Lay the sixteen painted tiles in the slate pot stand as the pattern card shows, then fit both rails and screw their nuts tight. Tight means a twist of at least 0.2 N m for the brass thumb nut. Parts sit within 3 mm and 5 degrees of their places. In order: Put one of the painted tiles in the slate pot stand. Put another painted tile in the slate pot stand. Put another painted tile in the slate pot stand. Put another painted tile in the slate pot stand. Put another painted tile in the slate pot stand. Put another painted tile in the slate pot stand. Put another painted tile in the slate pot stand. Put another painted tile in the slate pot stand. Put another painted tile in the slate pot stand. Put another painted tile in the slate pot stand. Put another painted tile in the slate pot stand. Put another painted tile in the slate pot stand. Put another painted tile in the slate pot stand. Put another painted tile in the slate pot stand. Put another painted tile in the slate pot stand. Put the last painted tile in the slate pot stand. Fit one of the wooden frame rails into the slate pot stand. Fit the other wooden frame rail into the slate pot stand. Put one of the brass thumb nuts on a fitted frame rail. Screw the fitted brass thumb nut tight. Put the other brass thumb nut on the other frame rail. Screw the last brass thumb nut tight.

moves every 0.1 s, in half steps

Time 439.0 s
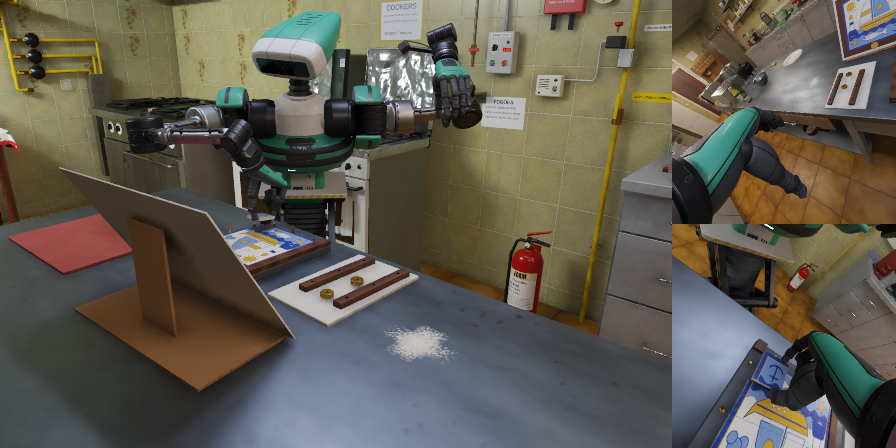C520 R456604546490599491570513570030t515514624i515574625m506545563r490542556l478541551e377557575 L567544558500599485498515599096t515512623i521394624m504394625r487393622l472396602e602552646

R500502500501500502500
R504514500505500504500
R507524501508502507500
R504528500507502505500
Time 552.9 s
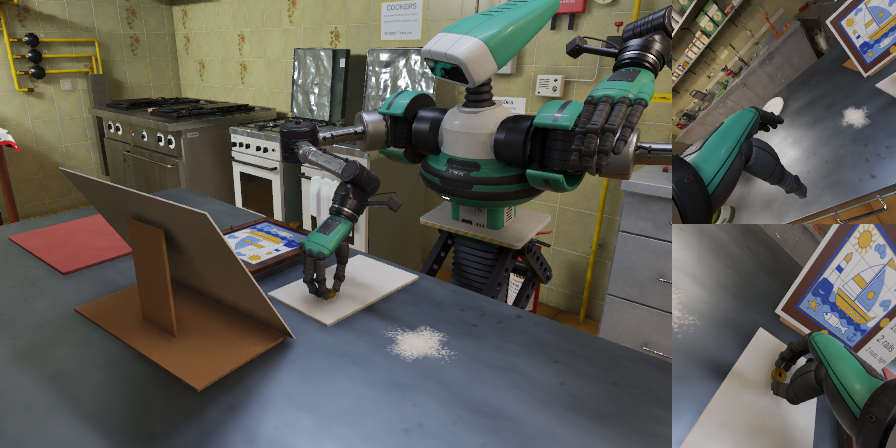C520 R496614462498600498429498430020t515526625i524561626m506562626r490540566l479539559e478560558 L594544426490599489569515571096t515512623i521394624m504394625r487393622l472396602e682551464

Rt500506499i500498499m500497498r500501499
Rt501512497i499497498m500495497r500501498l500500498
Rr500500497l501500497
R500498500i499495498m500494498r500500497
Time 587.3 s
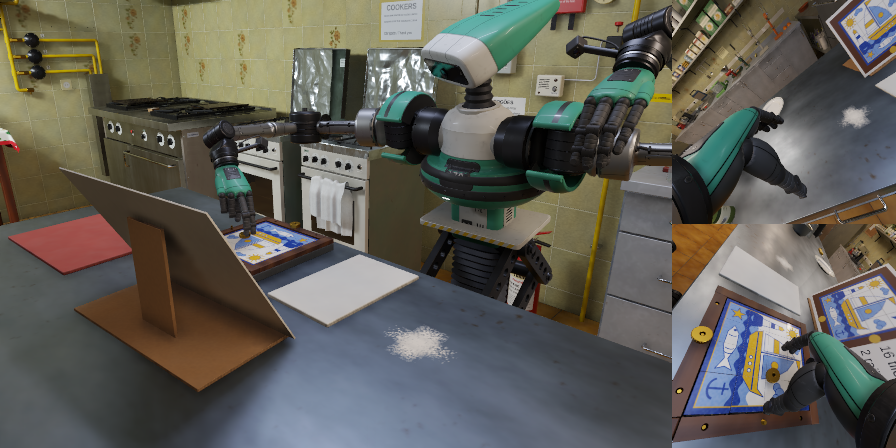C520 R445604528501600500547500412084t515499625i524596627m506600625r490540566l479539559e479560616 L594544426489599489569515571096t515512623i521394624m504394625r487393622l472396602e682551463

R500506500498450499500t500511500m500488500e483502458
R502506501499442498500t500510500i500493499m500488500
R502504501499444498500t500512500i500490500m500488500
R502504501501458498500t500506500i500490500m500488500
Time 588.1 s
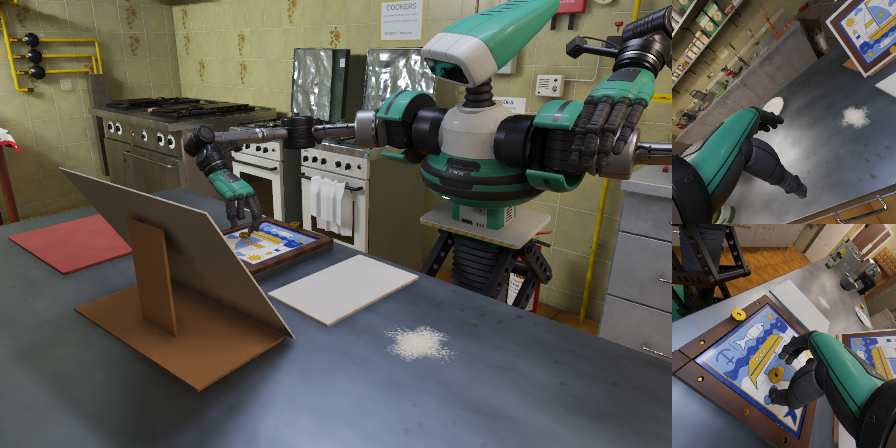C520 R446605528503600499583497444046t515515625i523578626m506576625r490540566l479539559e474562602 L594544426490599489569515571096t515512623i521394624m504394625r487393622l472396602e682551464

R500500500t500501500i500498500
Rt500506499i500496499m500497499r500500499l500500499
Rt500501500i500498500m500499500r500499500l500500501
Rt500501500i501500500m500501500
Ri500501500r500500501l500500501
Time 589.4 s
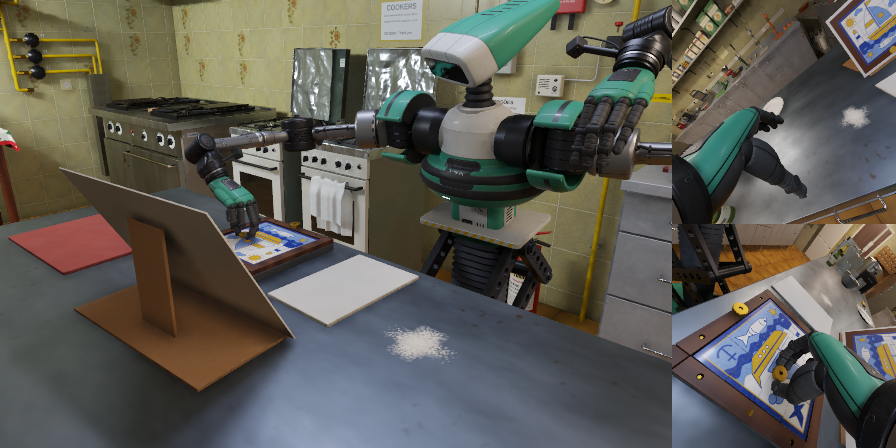C520 R446609528503600500583497444022t515527625i524564626m506564625r490540566l479539560e474563602 L594544426489599489569515571096t515512623i521394624m504394625r487393622l472396602e682551464

Rt500506500i500494500m500495500
Rt500502500i500498500m500499500
Rt500508498i499497499m500498499r500500499l500500499
Rt501514496i499495498m500495497r500500497l501500497
Rt501518494i499493497m500493496
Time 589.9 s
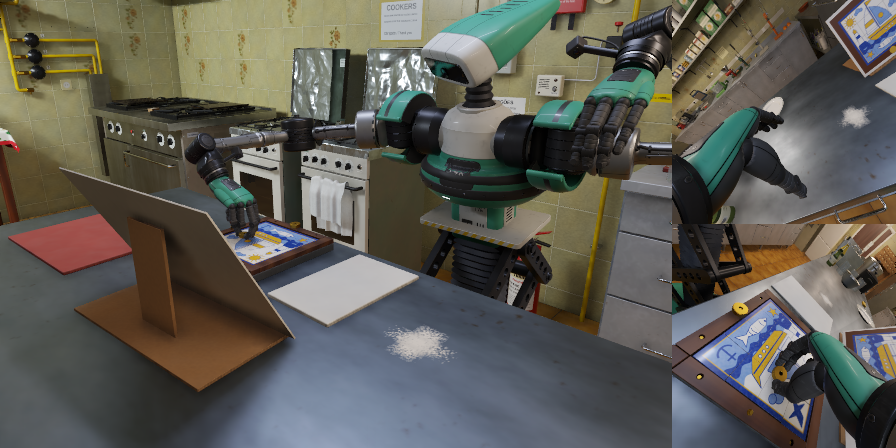C520 R445609528503600500583498444019t515529625i524562626m506562625r490540564l479539558e474563602 L594544426490599489569515571096t515512623i521394624m504394625r487393622l472396602e682551464

Ri499492497r500500497
R502502501t501517495i498491497m499492497r500500497l501500497
R502496501
R499490502r500500497
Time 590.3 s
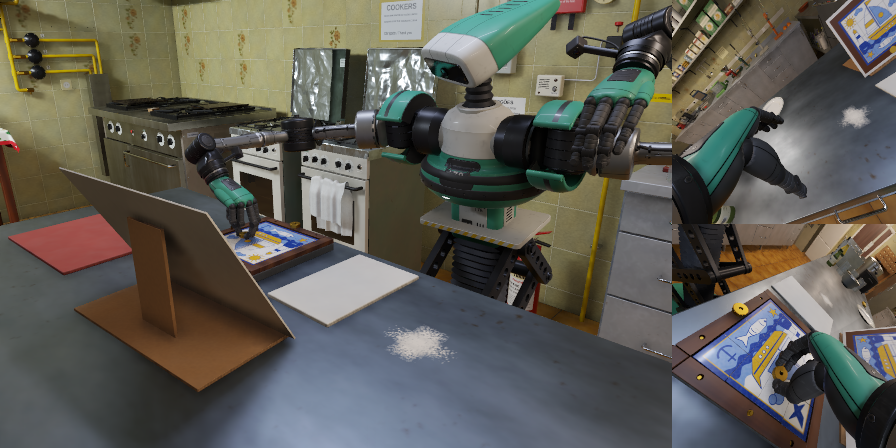C520 R446609528503600500583497444018t515529624i524562625m506562625r490540561l479539555e474563602 L594544426490599489569515571096t515512623i521394624m504394625r487393622l472396602e682551464

R498482501r500500497l500500498
R496478505500498500500
R493480510500494500500r500501497l500500498
R486482519500490500500
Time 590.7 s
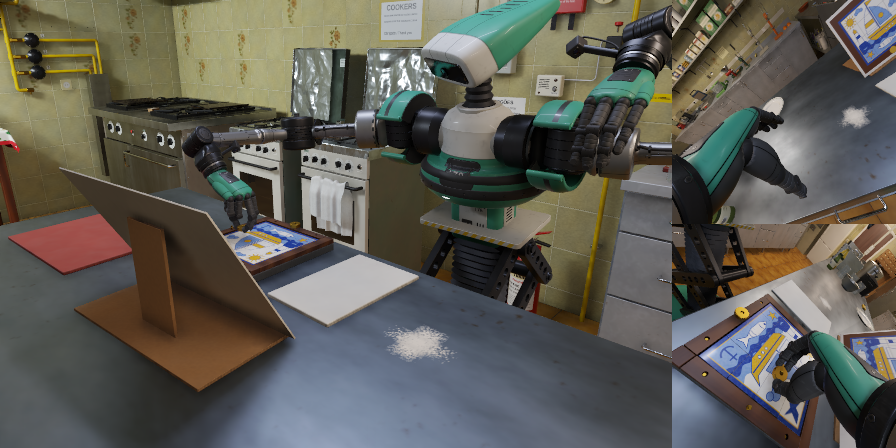C520 R444605530503600500584497446018t515529624i524562625m505562625r490540558l479539553e474562602 L594544426489599489569515571096t515512623i521394624m504394625r487393622l472396602e682551464

R480488527500486500500
R474494534502484501500r499501499l500501499
R473496538502482501500
R473498536500482500500
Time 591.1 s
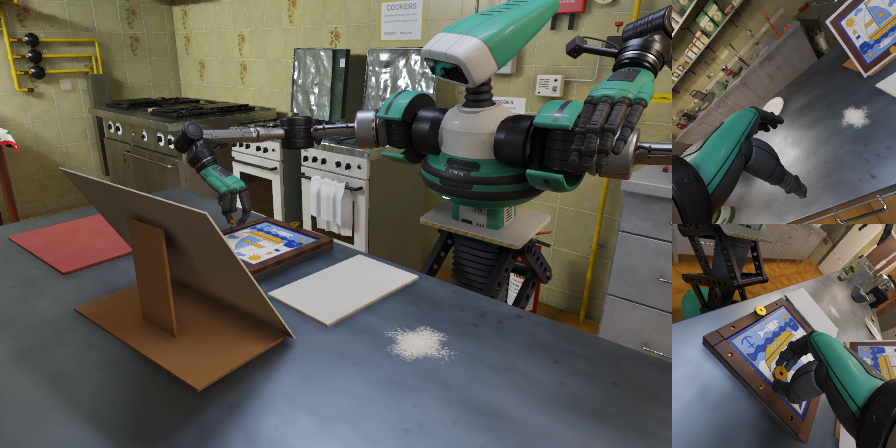C520 R439603537503600500590497457018t515529624i524562625m505562625r490541557l478540552e474561600 L594544426490599489569515571096t515512623i521394624m504394625r487393622l472396602e682551464

R477500531500486500500r500502499l500501499
R483502522500490500500
R490502514502492501500
R495504509
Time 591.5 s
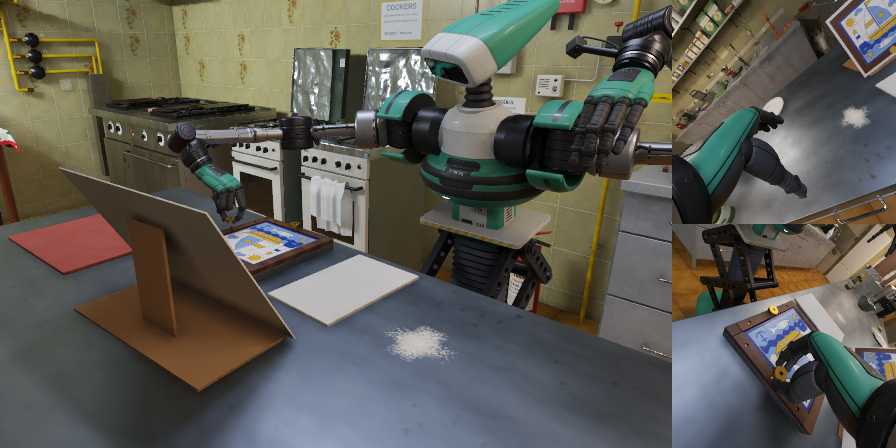C520 R435604542503600501593497464018t515529624i524562625m505562625r490543556l478541551e473561597 L594544426490599489569515571096t515512623i521394624m504394625r487393622l472396602e682551464

Re499492502
hold
hold
R500498500
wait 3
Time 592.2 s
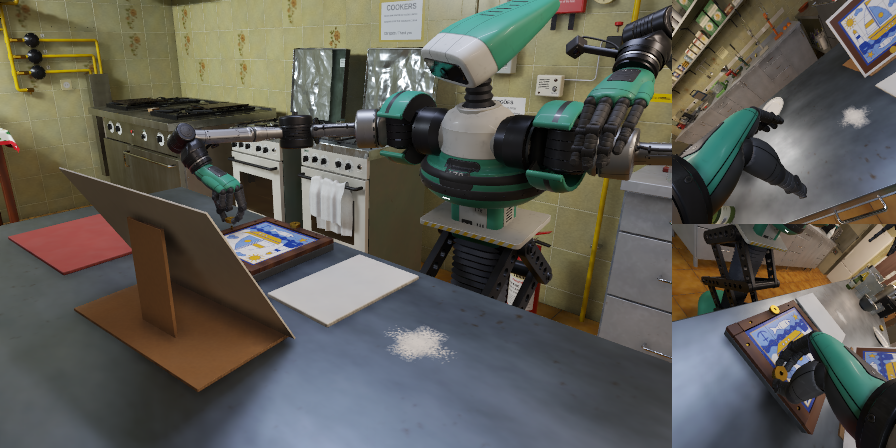C520 R435604542503600501593497464018t515529624i524562625m505562625r490543556l478541551e473560597 L594544426490599489569515571096t515512623i521394624m504394625r487393622l472396602e682551464

R502504499503500503500
R503510497509500505500
R502510499
R500508500
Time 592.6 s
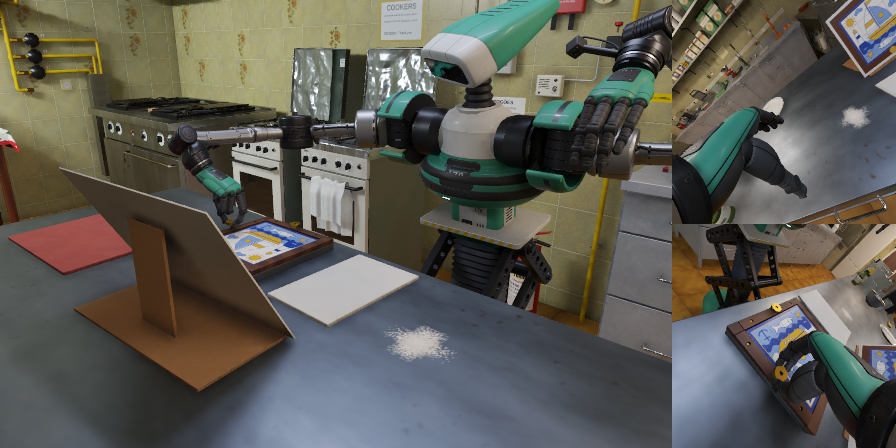C520 R435606542501600505593501464018t515529624i524562625m505562625r490543556l478541551e473560597 L594544426490599489569515571096t515512623i521394624m504394625r487393622l472396602e682551464

R500510500
R500510500
R500508500
R500504500
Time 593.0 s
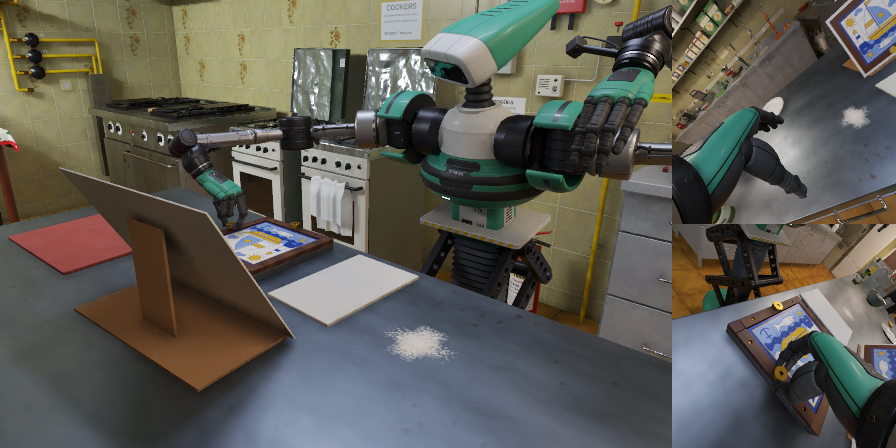C520 R435607542501600505593501464018t515529624i524562625m505562625r490543556l478541551e473561597 L594544426490599489569515571096t515512623i521394624m504394625r487393622l472396602e682551464

R500502500500508500500
R500502500502522501500
R500502500502544501500
R499502502500566500500
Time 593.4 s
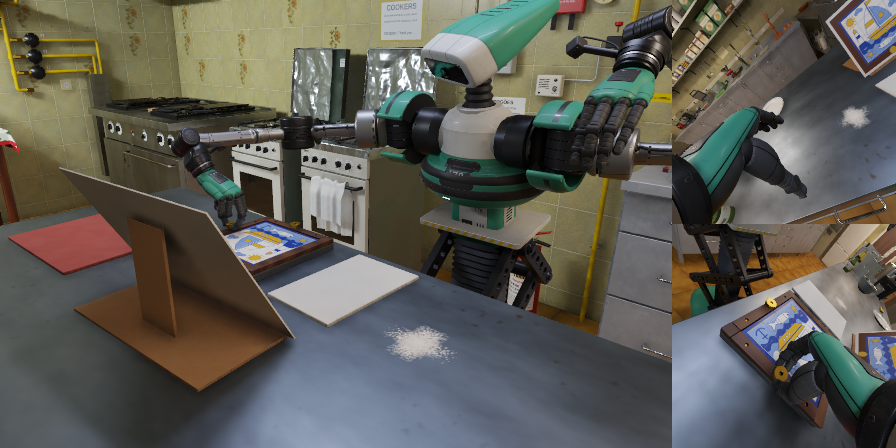C520 R435607542502600506586502448018t515529624i524561625m505561625r490543556l478541551e474561601 L594544426490599489569515571096t515512623i521394624m504394625r487393622l472396602e682551464

R499502502500586500500
R499502502500600500500
R500502500500606500500
R500502500498606499500
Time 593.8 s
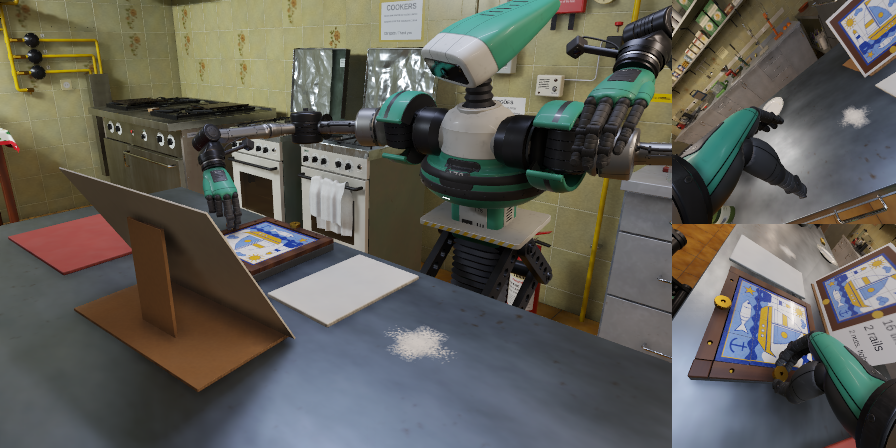C520 R435608542504600505533503405018t514529624i523561625m505561625r490543556l478541551e481560620 L594544426489599489569515571096t515512623i521394624m504394625r487393622l472396602e682551464

R500502500498604501500
R500502500499602502500
R500502500500598500500
R500502500498594499500
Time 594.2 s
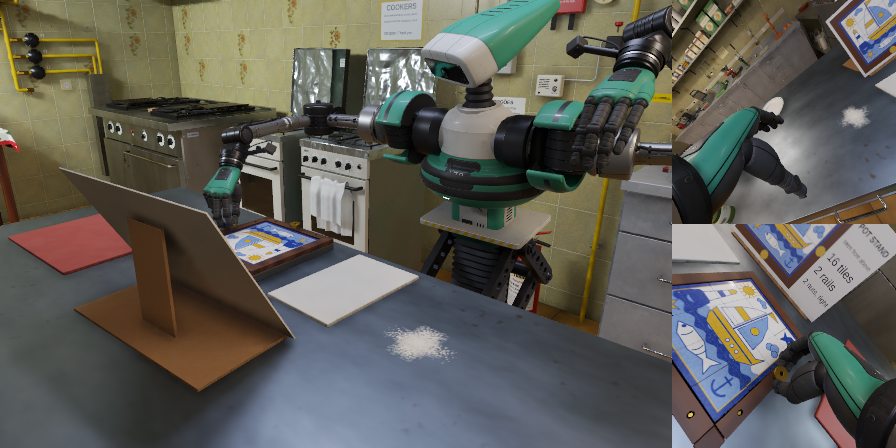C520 R435608542505600501459503409018t514529624i523561625m505561625r490543556l478541551e489556633 L595544426489599489569515571096t515512623i521394624m504394625r487393622l472396602e682551464

R500502500500592500500
R501502498500590500500
R501502498500594500500
R501502498500600500500
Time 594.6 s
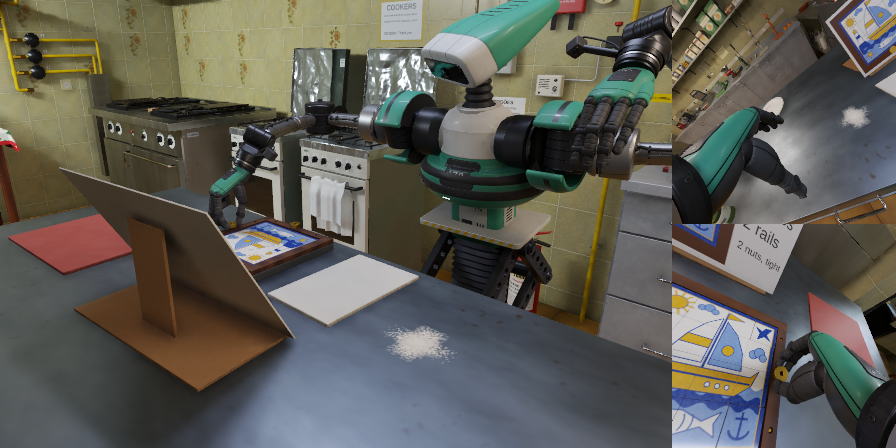C520 R435608542505600498411503455018t513529624i523561625m505562625r490543556l478541551e489556633 L594544426490599489569515571096t515512623i521394624m504394625r487393622l472396602e682551464

R498502499502604501500e458520444
R498502499502606501500
R498500499502604501500
R500502500502594501500t504518495m501493498l500501500e460516420
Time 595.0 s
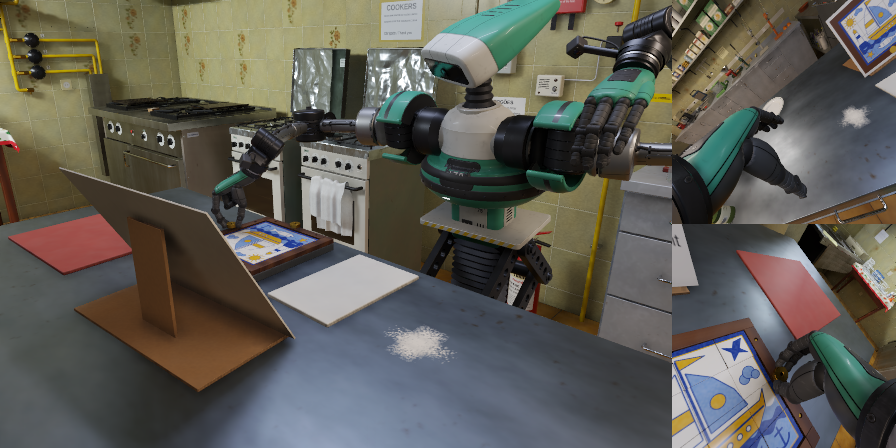C520 R435608542501600496405502530018t513529624i523561625m505562625r490543556l478541551e480560620 L595544426489599489569515571096t515512623i521394624m504394625r487393622l472396602e682551464

R499500502502574501500
R499500502502540501500
hold
hold
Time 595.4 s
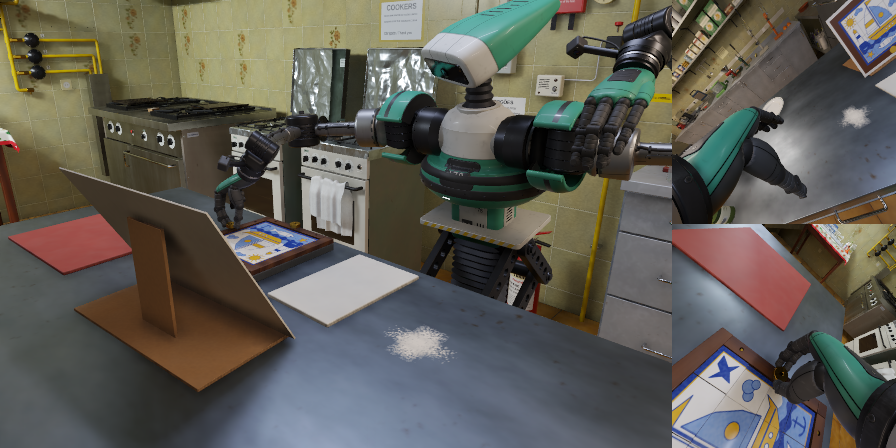C520 R435607542499600496420501560018t513528624i523561625m507562625r490543556l478542551e477562611 L594544426489599489569515571096t515512623i521394624m504394625r487393622l472396602e682551464

R501502498508510500500t504515496i499493498m499494498
R501502496512518501500t502507498i500497499m500497499
R501502496510504501500t499500500i499500500m500501500
R501502498504480499500t499499500i500501500
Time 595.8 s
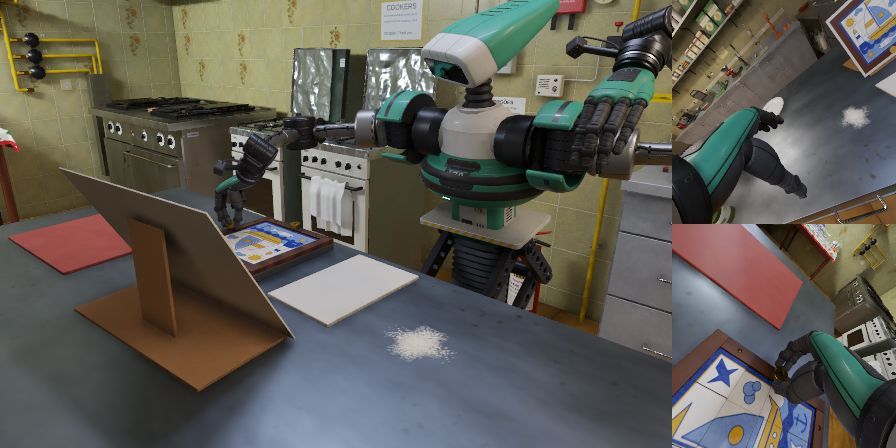C520 R435607542498600503424497565019t514528624i524562625m507563625r490543556l478542551e476562607 L594544426490599489569515571096t515512623i521394624m504394625r487393622l472396602e682551464

R500502500500452500500t500498500i500502500m500501500
R502502501500428500500t500498500i500502500m500502500
R501500502500408500500t500496500i500505500m500505500
R501498502498394499500t501494500i500507500m500508500r500500503l500500503
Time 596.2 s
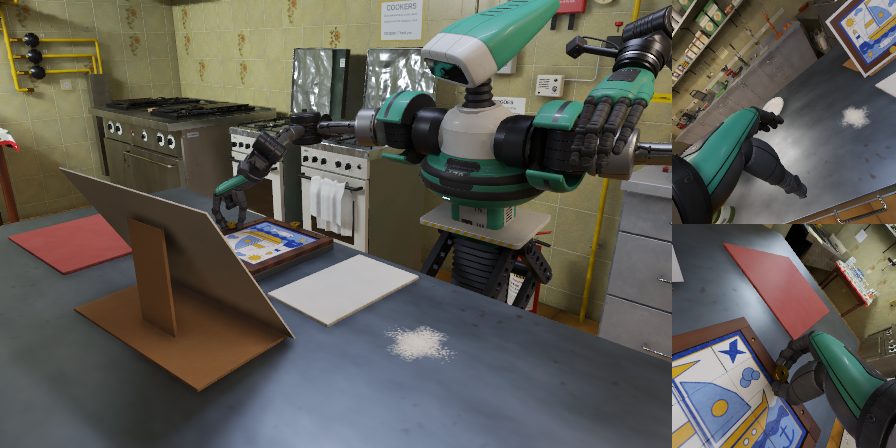C520 R435608542498600503402497520025t514525625i524565625m507566625r490543556l478542551e480560619 L594544426490599489569515571096t515512623i521394624m504394625r487393622l472396602e682551464

R501498502498386499500t501496500m500506500r500499504l501498505
R501498502498386499500t501499500i500504500r500498507l501498506
R501498502498396499500l501499503
R499498504498406499500r500500503l500500502
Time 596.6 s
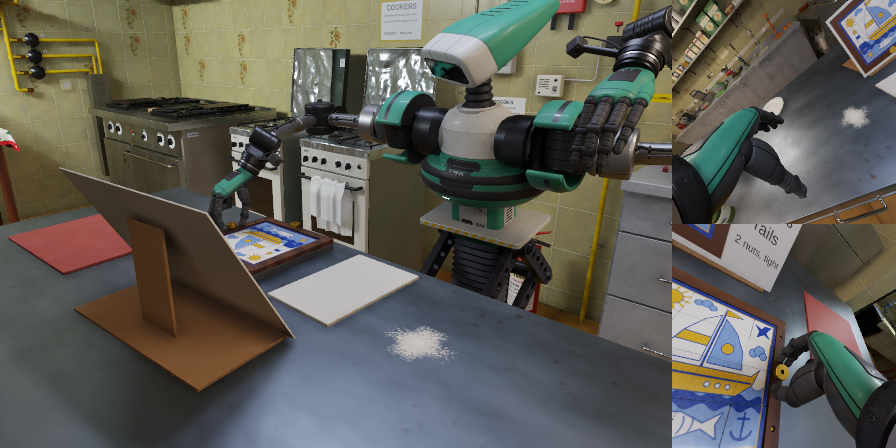C520 R435608542499600501418500442034t515522625i524571625m507572626r490541563l478540557e490555634 L595544426489599489569515571096t515512623i521394624m504394625r487393622l472396602e682551464

R498498501496410499500r500500502l500500502
R496498501496414499500r500500502
R496498501498414499500
R498498501498410499500
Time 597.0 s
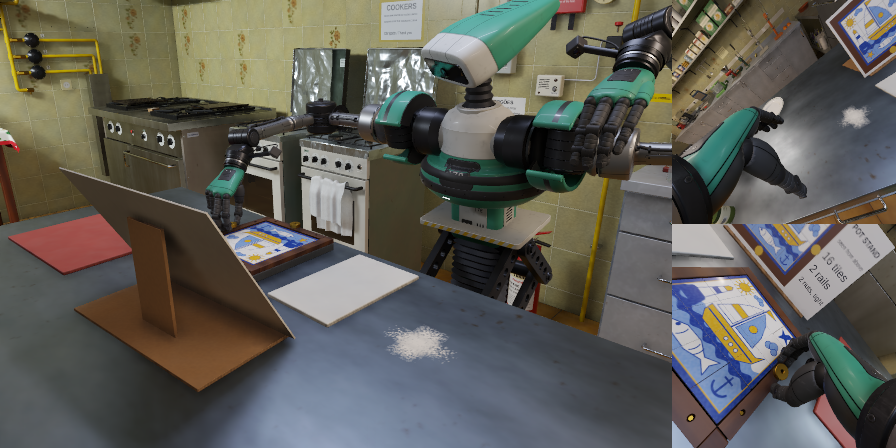C520 R435609542500600500470500404034t515522625i524571625m507572626r490541565l478540559e490556634 L594544426489599489569515571096t515512623i521394624m504394625r487393622l472396602e682551464

R498498501498404499500r500499501l501499501
R498498499499396498500e449518429
R499498498499388498500
R497496497500386500500
